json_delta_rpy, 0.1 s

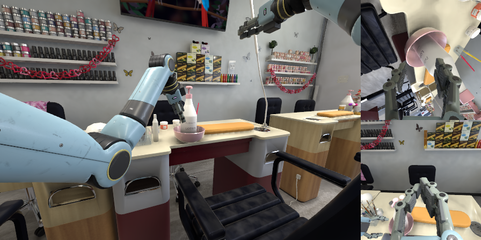R 793 87 473, 65 75 -8, 76 -66 2, 0. L 695 295 146, 59 -2 -81, 66 59 47, 55. Head 26 12. Camera 164 41 253, 88 43 -21, 44 -90 0

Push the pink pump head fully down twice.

{"right": {"position": {"x": 0.0, "y": 0.1, "z": 0.0}}, "left": {"position": {"x": -5.2, "y": -5.9, "z": -5.2}, "rotation": {"roll": 5.0, "pitch": 2.0, "yaw": -4.3}, "grip": 0.26}}
